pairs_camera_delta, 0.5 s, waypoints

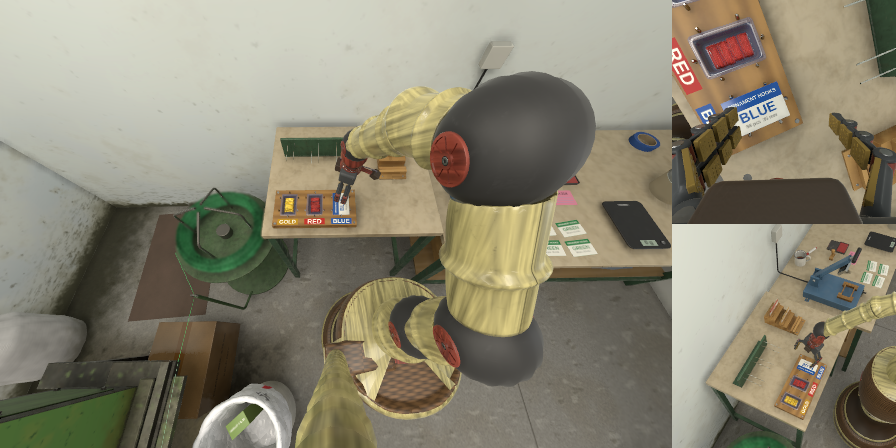R 34 -144 848, -8 21 97, 30 -93 23, 114. Base. Camera 1608, 0 -44 -90

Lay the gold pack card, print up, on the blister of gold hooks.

position x=+76 y=-53 z=+12 rotation rx=+16.6 ry=+1.7 rz=+27.2 | base forward=+0 left=+0 turn_left=+0.0
